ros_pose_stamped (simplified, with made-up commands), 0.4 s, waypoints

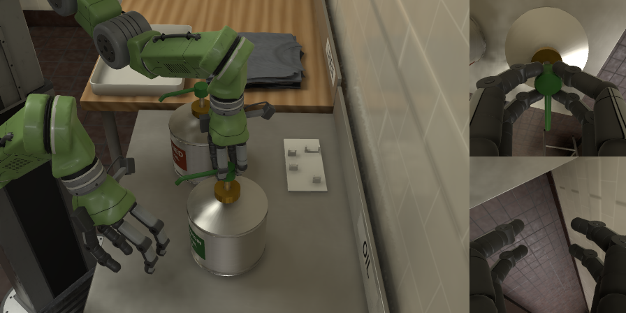R 520 -101 280, 41 8 -91, 86 30 42, 54, tips 18 -35 146, 18 35 146, -18 35 146, -18 -35 146. L 479 167 251, 0 -1 -100, 82 -58 1, 9, tips 20 12 145, 18 -13 145, -18 -12 145, -18 13 146. Base. Camera 939 -363 938, -47 56 -68, 77 64 0
right_pose: {position: {x: 0.5203, y: -0.1007, z: 0.2797}, orientation: {x: 0.569, y: 0.794, z: 0.156, w: 0.147}}
right_gripper: {position: 0.0538}
right_thumb: {thumb_x: 0.0183, thumb_y: -0.0347, thumb_z: 0.1461}
right_index: {index_x: 0.0184, index_y: 0.0351, index_z: 0.1460}
right_middle: {middle_x: -0.0184, middle_y: 0.0350, middle_z: 0.1462}
right_ring: {ring_x: -0.0184, ring_y: -0.0347, ring_z: 0.1464}
left_pose: {position: {x: 0.4791, y: 0.1668, z: 0.2506}, orientation: {x: 0.889, y: 0.459, z: -0.002, w: 0.006}}
left_gripper: {position: 0.0092}
left_thumb: {thumb_x: 0.0200, thumb_y: 0.0123, thumb_z: 0.1451}
left_index: {index_x: 0.0184, index_y: -0.0129, index_z: 0.1447}
left_middle: {middle_x: -0.0184, middle_y: -0.0119, middle_z: 0.1451}
left_ring: {ring_x: -0.0184, ring_y: 0.0131, ring_z: 0.1457}
base: {forward: 0.0000, left: 0.0000, turn_left: 0.000}

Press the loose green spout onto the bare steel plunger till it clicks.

right_pose: {position: {x: 0.5205, y: -0.1006, z: 0.2794}, orientation: {x: 0.569, y: 0.794, z: 0.156, w: 0.147}}
right_gripper: {position: 0.0536}
right_thumb: {thumb_x: 0.0184, thumb_y: -0.0348, thumb_z: 0.1461}
right_index: {index_x: 0.0184, index_y: 0.0349, index_z: 0.1460}
right_middle: {middle_x: -0.0184, middle_y: 0.0349, middle_z: 0.1462}
right_ring: {ring_x: -0.0184, ring_y: -0.0342, ring_z: 0.1466}
left_pose: {position: {x: 0.4796, y: 0.1669, z: 0.2497}, orientation: {x: 0.888, y: 0.459, z: -0.002, w: 0.006}}
left_gripper: {position: 0.0287}
left_thumb: {thumb_x: 0.0185, thumb_y: 0.0243, thumb_z: 0.1463}
left_index: {index_x: 0.0184, index_y: -0.0243, index_z: 0.1459}
left_middle: {middle_x: -0.0184, middle_y: -0.0241, middle_z: 0.1461}
left_ring: {ring_x: -0.0184, ring_y: 0.0246, ring_z: 0.1463}
base: {forward: 0.0001, left: -0.0001, turn_left: 0.000}
